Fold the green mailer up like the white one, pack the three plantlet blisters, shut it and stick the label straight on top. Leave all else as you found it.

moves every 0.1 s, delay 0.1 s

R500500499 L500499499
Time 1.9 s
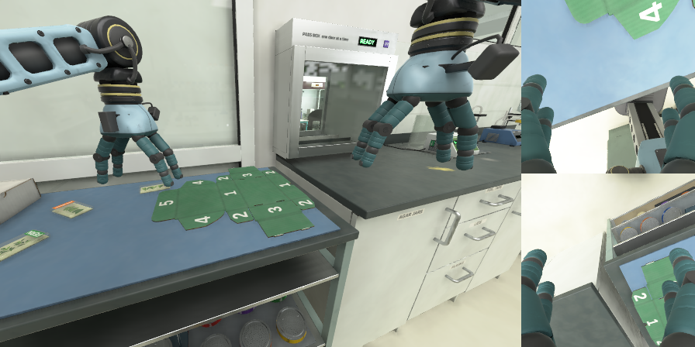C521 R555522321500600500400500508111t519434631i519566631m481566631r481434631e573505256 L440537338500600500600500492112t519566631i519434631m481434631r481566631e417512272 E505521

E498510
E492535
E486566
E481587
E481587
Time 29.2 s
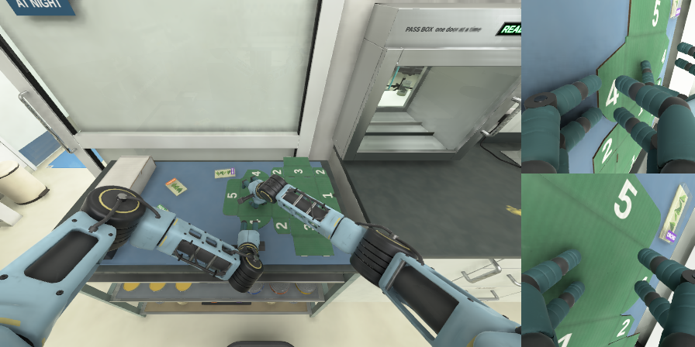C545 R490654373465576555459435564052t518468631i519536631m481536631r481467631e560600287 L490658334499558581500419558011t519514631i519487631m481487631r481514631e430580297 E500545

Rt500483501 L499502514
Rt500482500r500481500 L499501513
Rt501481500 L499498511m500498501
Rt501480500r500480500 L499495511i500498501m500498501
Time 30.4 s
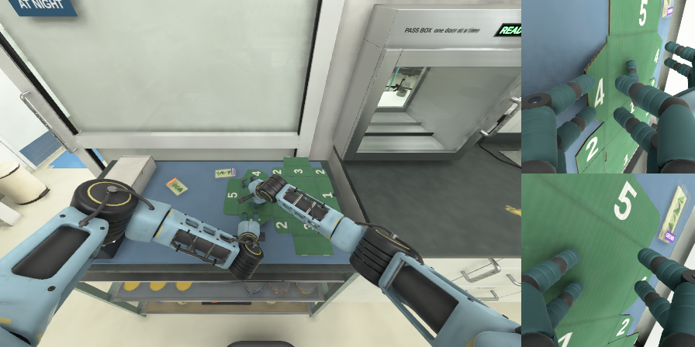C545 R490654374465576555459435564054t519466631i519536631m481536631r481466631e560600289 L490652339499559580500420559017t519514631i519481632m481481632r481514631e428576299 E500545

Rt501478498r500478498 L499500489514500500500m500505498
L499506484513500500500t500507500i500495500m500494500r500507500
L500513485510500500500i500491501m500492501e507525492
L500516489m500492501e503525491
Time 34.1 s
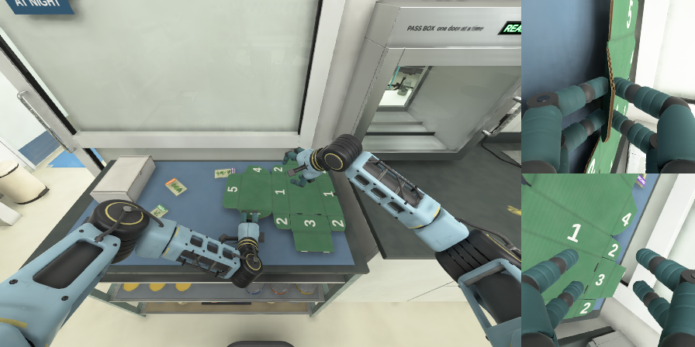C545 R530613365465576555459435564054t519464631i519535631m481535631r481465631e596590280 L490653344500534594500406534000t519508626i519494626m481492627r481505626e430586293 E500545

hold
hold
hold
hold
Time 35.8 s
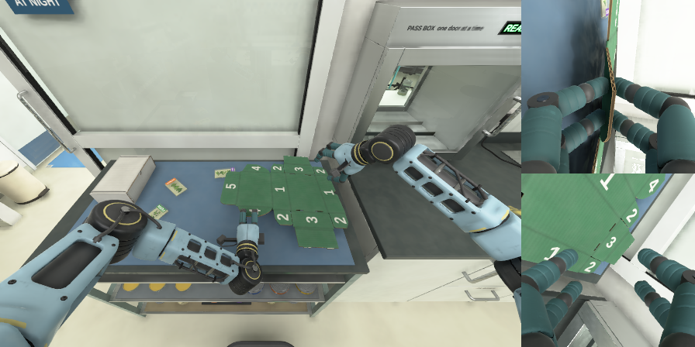C545 R557608364473579555437442552055t519464631i519536631m481536631r481464631e610582271 L490642341500519598501402519000t519508626i519494626m481492627r481505626e429586293 E500545

R581497502509475467500 L498442490524499499500e482515487
R578497501510475466500 L498442490525500500500e483517485
R573497500510474465500t500501500i500498500m500498500r500502500 L497442490525500500500e483517484
R562498496512472462500i500499500m500499500r500501500 L491440489525500500500e478515483
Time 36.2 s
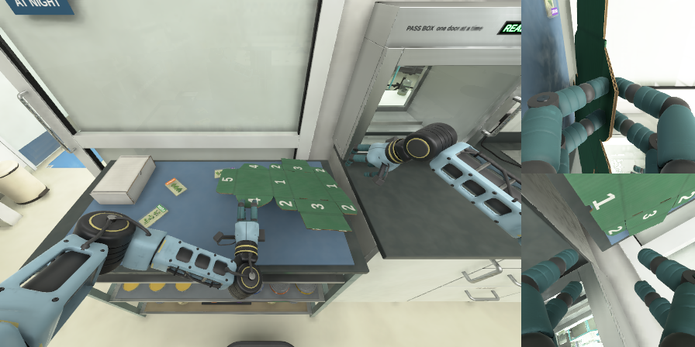C545 R583607365486580558410466525055t519464631i519536631m481536631r481464631e618575263 L490624339499495600500400495000t519508626i519495626m481492627r481506626e423590289 E500545

R551499492512469458500i500498500m500498500r500502500 L483440490524501499500e471509482
R543499489513467456500i500499500m500499500r500501500 L469449503520507498500e454491484
R538499488514467455500t500501500i500498500m500498500r500502500 L456460518516515498500i500516490m500523484r500480487
R537499488514466455500i500499500m500499500r500501500 L445471533512522498500
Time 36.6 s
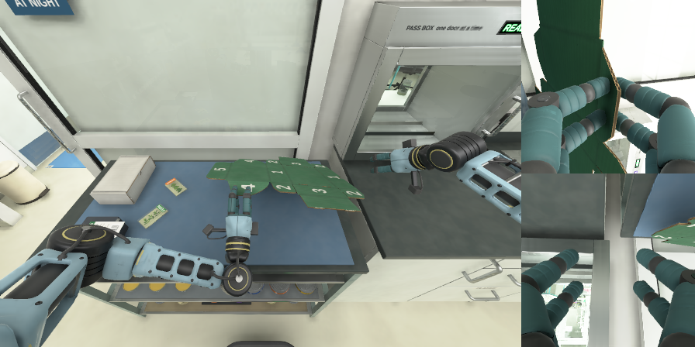C545 R600607364499575567401508490053t519465631i519534631m481534631r481466631e622569255 L484606337503473596499404473000t518509627i519495626m481492627r481506626e414593284 E500545

R536500488514468454500i500499500m500499500r500501500 L442478540509526499500
R530499489517473452500t500501500 L446483541507529498500
R521499488520480451500i500499500m500499500r500501500 L452488539504531499500
R512498489524485451500t500504499i500493499m500493499r500507499 L458492537503532499500
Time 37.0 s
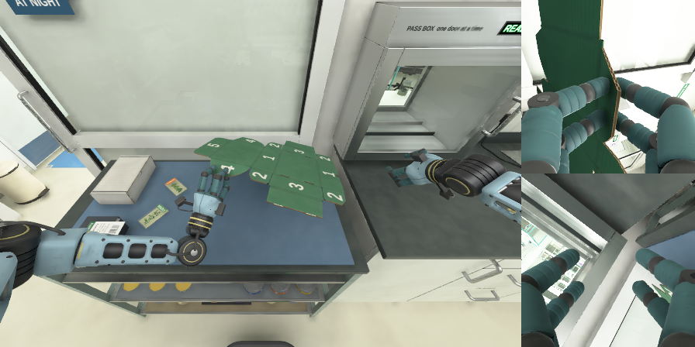C545 R613607361510559580426558466051t519466631i519533631m481533631r481467631e627561245 L468598350529462588488407464000t518509627i519495626m481492627r481506626e395579278 E500545

R507498489527487451500t500501500i500499500m500499500r500501500 L462495536501533500500
R505497490529487452500t500504499i500494499m500494499r500506499 L466497535500534500500e501478509
R501498489531488453500t500501500i500501500m500501500r500499500 L470498533500534500500
R490502480537492462500 L473499531499534500500
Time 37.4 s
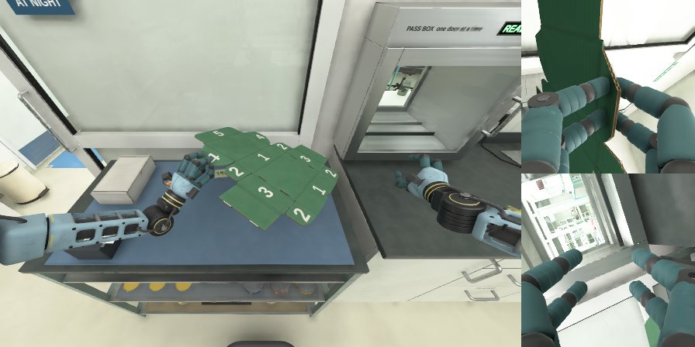C545 R617606358520525595473594481044t519469631i519529630m481529630r481471630e628559241 L457596361558460571475408469000t518509627i519495626m481492626r481506626e389570275 E500545

R474506468544494472500i500502501m500502501 L477499528499533500500
R457509455544493484500 L485499519499524500500
R446509447538491492500i500499500m500499500r500501500 L492499510499514500500
R440507443525490497500t500504500i500494499m500494499r500506500 Li500515491m500523485
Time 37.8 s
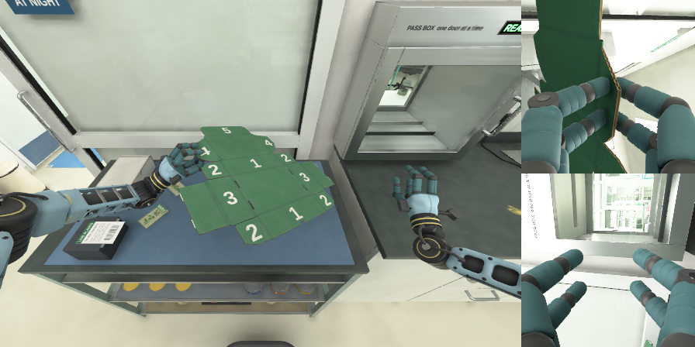C545 R609607349514478597504598521045t519469631i519531631m481531631r481469631e626567242 L451596369579461548467408479000t518509627i519495626m481492626r481506626e396569283 E500545

R438505442515490499500t500500501i500499500m500499500r500500501
R437504443508491500500t500503499i500494499m500494499r500505499
R437504445504491501500t500499500i500501500m500501500r500499500
R435505449502489501500t500500501r500499500
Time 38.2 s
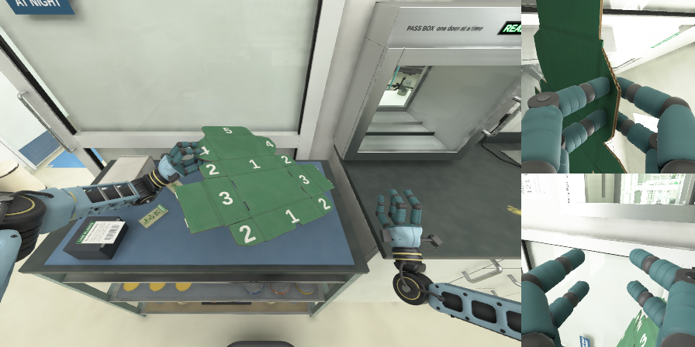C545 R589609331503463593503593537039t519471631i519527631m481527631r481473631e625574241 L450596369580461546467408480000t518509627i519495626m481492626r481506626e398569285 E500545

R434506453500486501500t500499501
R432505455499484501500e495515499
R430505457499482500500
R428503461498481500500
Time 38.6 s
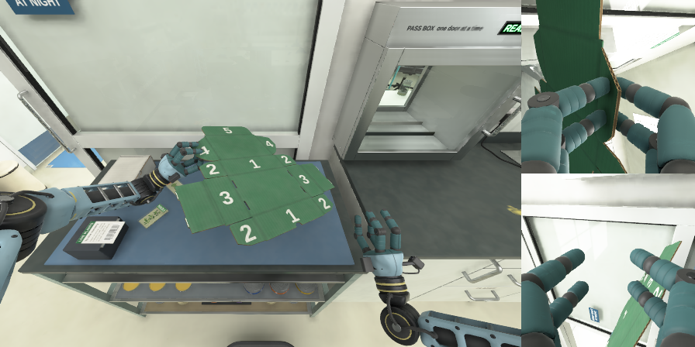C545 R568611315490464593496593536041t519471632i519528631m481528631r481471631e624578240 L450596369580461546467408480000t518509627i519495626m481492626r481506626e398569285 E500545

R426502466497479499500t500502499i500499500m500499500r500501500
R424500471496477499500
R427499475496476499500
R446499482497482499500
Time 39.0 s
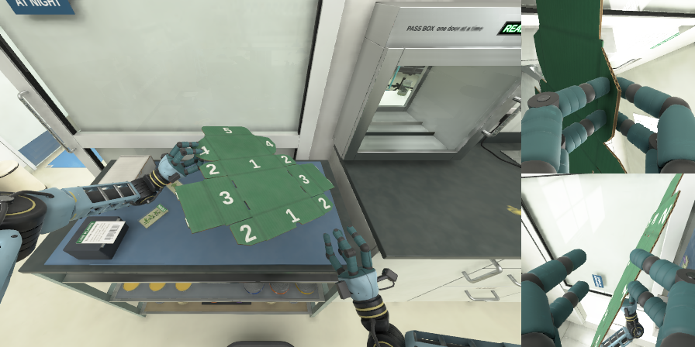C545 R544612305469467589490595531039t519472631i519528631m481528631r481472631e622584240 L450596369580461546467408480000t518509627i519495626m481492626r481506626e398569285 E500545

R470499490499489500500t500499500
R489499496
hold
Li500514492r500479486
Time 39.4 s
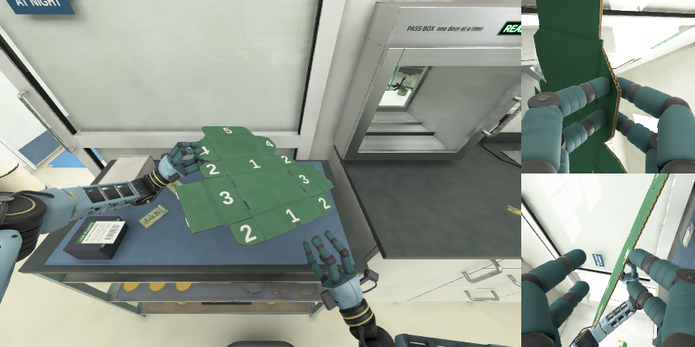C545 R534612301458469585486595528039t519472631i519528631m481528631r481472631e620588240 L451596369580461546467408480000t518509627i519495626m481492626r481506626e399570285 E500545

hold
L500499498
hold
R500500500
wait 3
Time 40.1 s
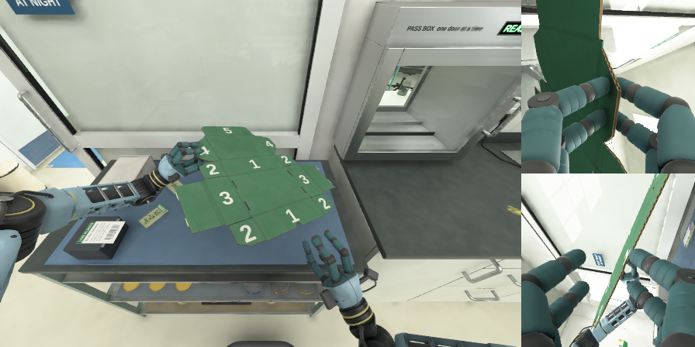C545 R534612301458469585486595528040t519472631i519528631m481528631r481472631e620588240 L450596369580461546467408480000t518509627i519495626m481492626r481506626e398569285 E500545

hold
R490505509489493507500
R481508519480487513500
R476507528479486514500t500503500i500494499m500494499r500506499
R476502532484490510500t500502500i500499500m500499500r500501500
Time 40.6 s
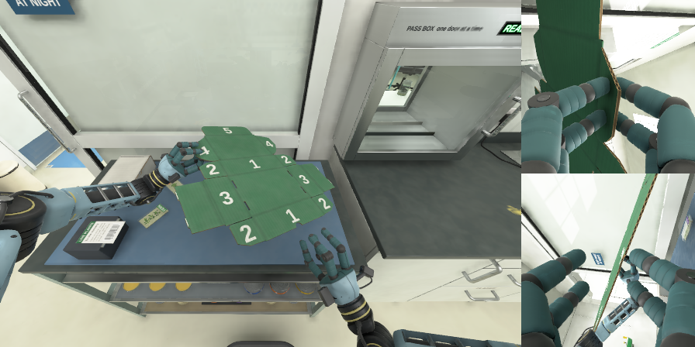C545 R531613304455473585480596519040t519472631i519528631m481528631r481472631e619588241 L450596369580461546467408480000t518509627i519495626m481492626r481506626e398569285 E500545

R478497533t500504500i500494499m500494499r500507499
R480494531496497502500t500504501i500497501m500497501r500503501e489511519
R486494522t500504501i500497501m500497501r500504501
Rt500504500i500497501m500497501r500504501
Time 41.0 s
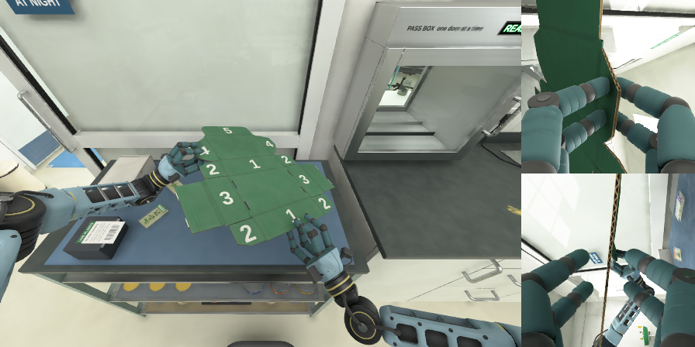C545 R524614314449481584470595504031t519476631i519523630m481523630r481477630e617591246 L450596369580461546467408480000t518509627i519495626m481492626r481506626e398569284 E500545

Rt500506500i500496500m500496500r500505500
Rt500506500i500495500m500495500r500506500
Rt500505500i500495500m500495500r500506500
Rt500506500i500495500m500495500r500505500
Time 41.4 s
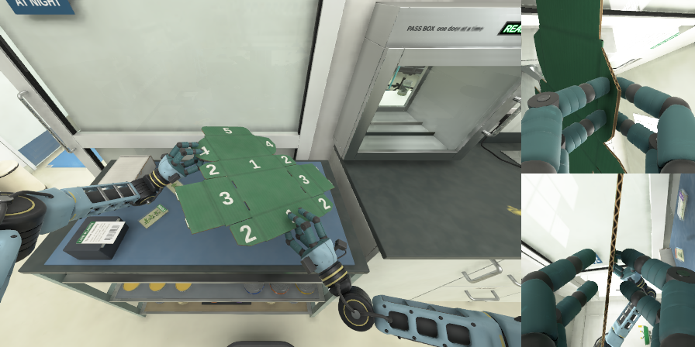C545 R522613317449481584470595503021t519482631i519519631m481519631r481482631e616592248 L450597369580461546467408480000t518509627i519495626m481492626r481506626e398569284 E500545

Rt500506500i500495500m500495500r500505500 Li500513493r500478485
Rt500506500i500495500m500495500r500506500
Rt500506500i500495500m500495500r500505500
Rt500506500i500495500m500495500r500506500
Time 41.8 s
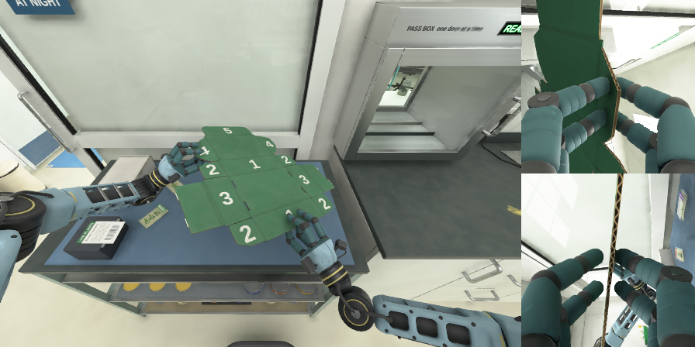C545 R522613317449481584470595503008t519489631i519513631m481513631r481488631e616592248 L450597369580461546467408480000t518509627i519495626m481492626r481506626e398570285 E500545

Rt500505500i500495500m500495500r500506500
Ri500500499m500495500r500501500
Rt500502499i500498499m500499500r500502499
Rt500511495i500484493m500486493r500516492
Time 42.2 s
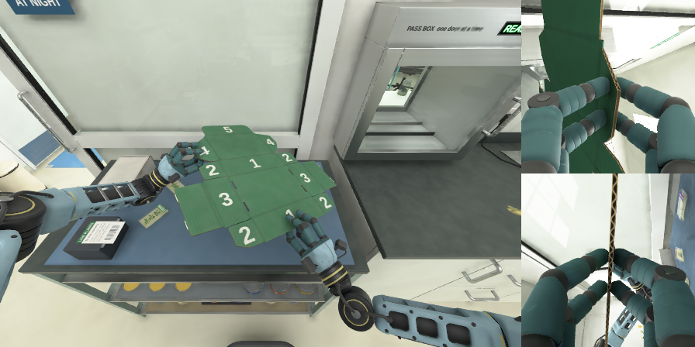C545 R522613317449481584470595503001t519494632i519511632m481509631r481492632e616592248 L450596369580461546467408480000t518509627i519495626m481492626r481506626e398570285 E500545

Rt500519489i500471483m500473483r500529482
Rt500524484i500464475m500466475r500535474
hold
hold
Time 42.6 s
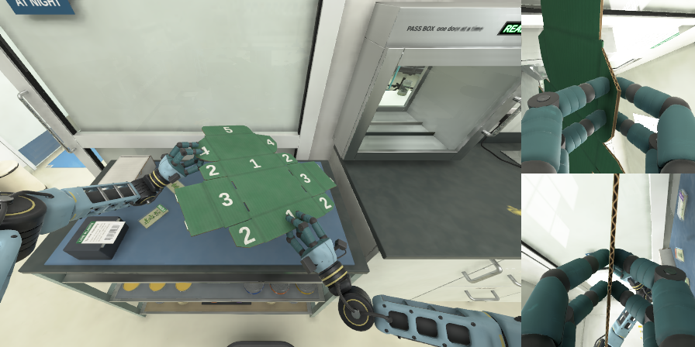C545 R522613317449481584470595503000t519497630i519509631m481507630r481495631e616592248 L451597369580461546467408480000t518509627i519495626m481492626r481506626e398570285 E500545

Rt500522486 Lt500494497i500507497m500512493r500488493
L499499499t500501500i500501500m500499500r500499500
Lt500502500i500498500m500498500r500502500
Lt500502500i500498500m500498500r500502500
hold
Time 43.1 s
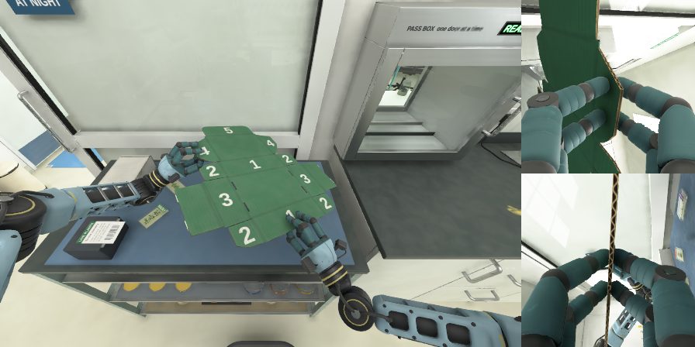C545 R522613317449481584470595503000t519497630i519509631m481507630r481495631e616592248 L450596369579461546466408480002t518511627i519493627m481490627r481508627e398570285 E500545

hold
hold
hold
L497501496r500499499
L490504492i500499500
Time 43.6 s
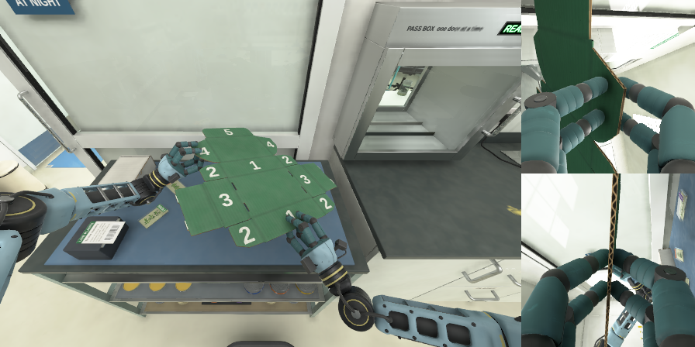C545 R522613317449482584470595503000t519497630i519509631m481507630r481495631e616592248 L450596369579461546466408480004t518512627i519492627m481489627r481509627e398570285 E500545

L480509487t500502500i500496500m500498500r500502499
L471514482m500497501e488511485
R494501498502505499500 L461512477500494500500t500508502i500488502m500491502r500511502e477508476
R485504495504513496500 L454503474501484499500t500509503i500484503m500490503r500513503
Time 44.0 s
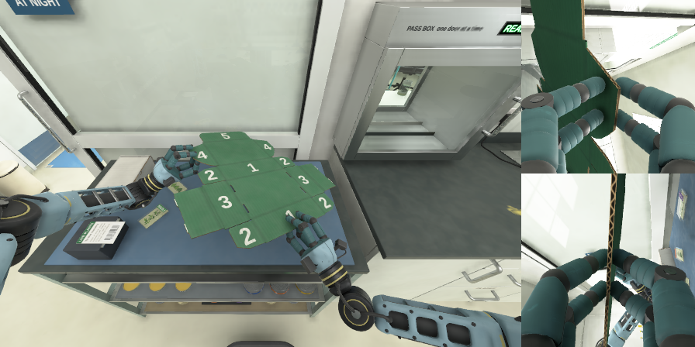C545 R522613317449481584470595503000t519497630i519509631m481507630r481495631e616592248 L445599366579461547466408480009t518513627i519489627m481487627r481511626e396571282 E500545

R475506493505520493500 L447489472503469498500t500511503i500486503m500488503r500514504
R470507491506525491500 L442473471505454497500t500509502i500491502m500491502r500510503
R468507491506527491500 L442463472504444497500t500507501i500495502m500492502r500507502
R468508491507527491500 L447459476499440498500i500497501m500495501
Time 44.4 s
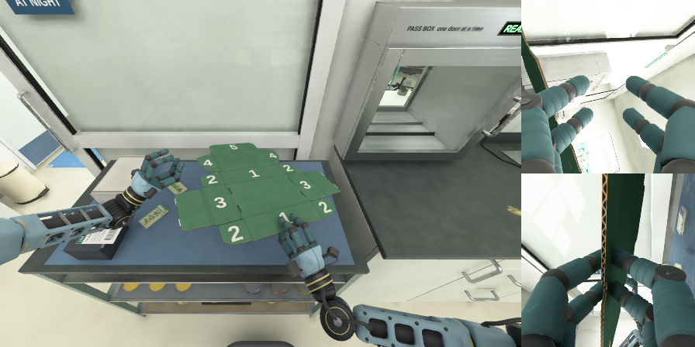C545 R516615316462480591477597512000t519496631i519509630m481507630r481494631e607603248 L429598359563458566472409469035t518525631i519474630m481476630r481525630e383569267 E500545

R469508492507526491500 L459466485487443501500t500503500i500497500r500503500
R471508493506525491500 L476477498472451503500i500498500m500498500
R474507494505522492500 L491488506460461500500i500498500m500498500r500502500
R483504495504515495500 L504495508453471489500t500501500
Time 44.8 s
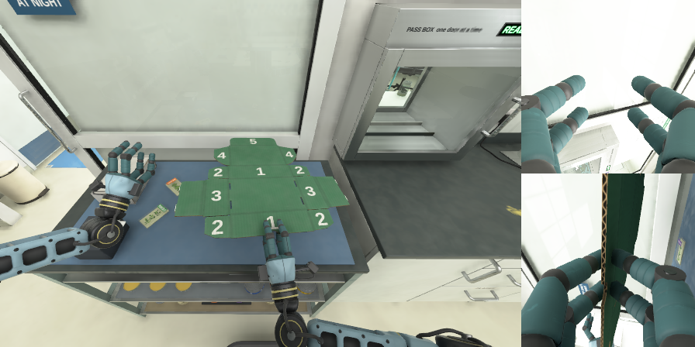C545 R507618315488475596492597524000t519496631i519509630m481507630r481494631e587618246 L412586355510465593494406466043t518530631i519470631m481471631r481529631e375563248 E500545

L512499505452478476500t500501500m500498500r500502500
R498500498 L518503501455484461500i500499500
R501500499500500500500 L520506497458487450500t500502500i500498500m500498500r500502500
Re500501500 L519507495462487444500e503485514
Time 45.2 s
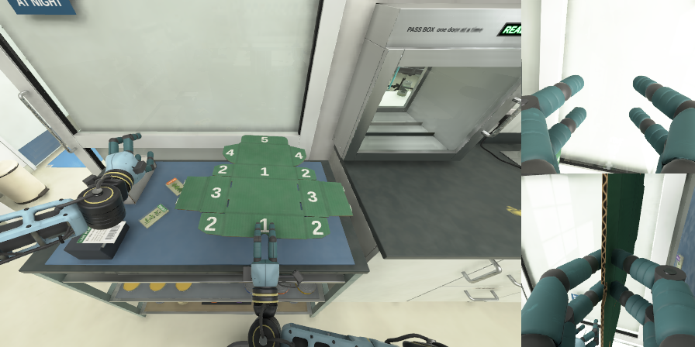C545 R503619313500472596500596528000t519496631i519509630m481507630r481494631e577622245 L412586358480516597477403511045t518531631i519469631m481469631r481531631e375560249 E500545

L516506492466483442500i500498500r500502500
L509505488473473443500t500501500m500499500
L504505483478463447500t500501500m500498500r500502500
L499505480480456450500i500499500
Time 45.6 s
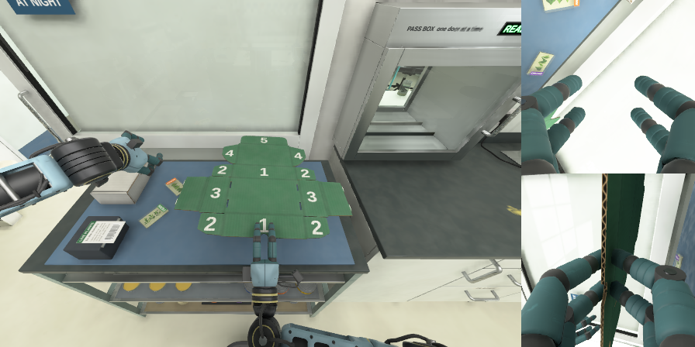C545 R502618313499473596500596527000t519496631i519509630m481507630r481494631e577622245 L417589356488560579423444531049t518532631i519468631m481468631r481532631e376555252 E500545

Ri500466477 L497506479481452452500t500501500i500498500
L495506478481451453500t500501500r500501500
L494507478481451453500t500502500m500499500r500501500
L493507478481451453500
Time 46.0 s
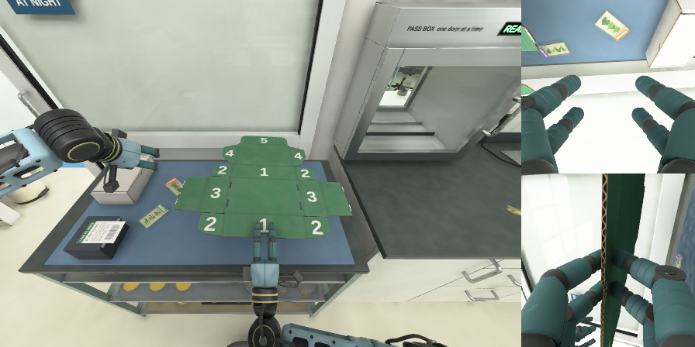C545 R502618313499473596500596527000t519496631i519509630m481507630r481494631e577622244 L416592349493580559400498491051t518533631i519466631m481466631r481533631e376554254 E500545

L493507479481451453500t500502500i500498500m500498500r500502500
L493507479481451453500m500498500r500502500
L494505480483456458500
L496503486488469470500
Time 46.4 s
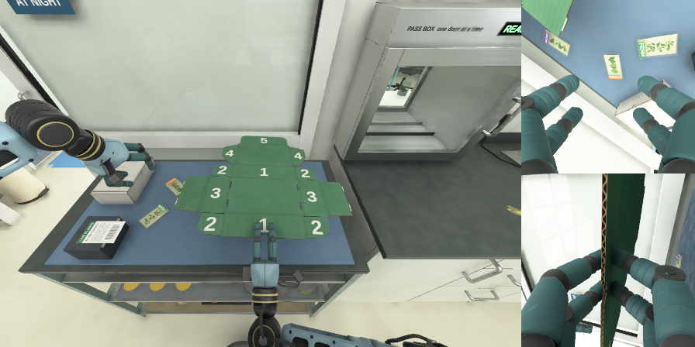C545 R502618313499473596500596527000t519496631i519509630m481507630r481494631e577622244 L414595342511590542430537439054t518535631i519465631m481465631r481535631e375555250 E500545

L498501492
hold
hold
hold
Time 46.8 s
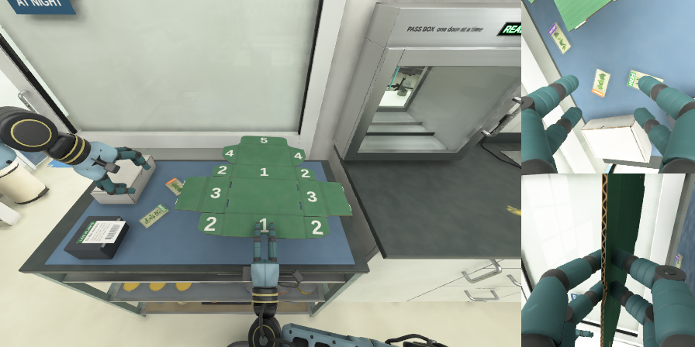C545 R502618313499473596500596527000t519496631i519509630m481507630r481494631e577622245 L413596339524589538461545420055t518536631i519464631m481465631r481535631e374555247 E500545

hold
hold
R501499498
R502498498 L502499498
hold
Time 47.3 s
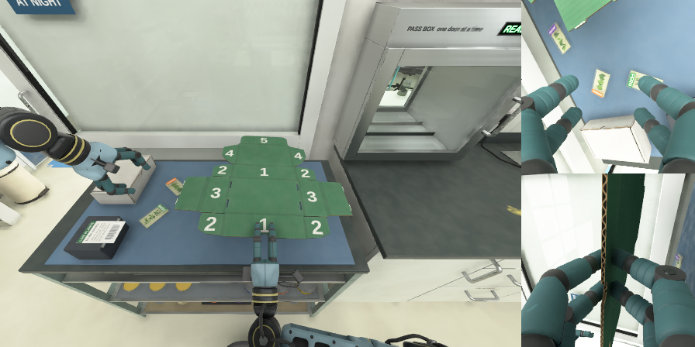C545 R502618313499473596500596527000t519496631i519509630m481507630r481494631e577622245 L413596339524589538461544420055t518536631i519464631m481465631r481535631e374555246 E500545

hold
L502499499
hold
hold
